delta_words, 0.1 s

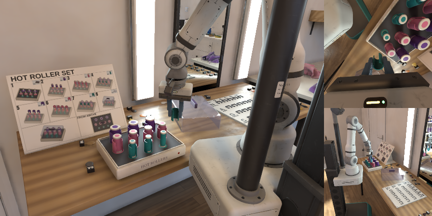R 60 371 769, 4 98 17, -98 0 22, 28. Base. Camera 533, 1 41 91, 100 -3 0

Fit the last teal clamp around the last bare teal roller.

R left 30 up 5 near 29 ccw 14 close 8 B500500500
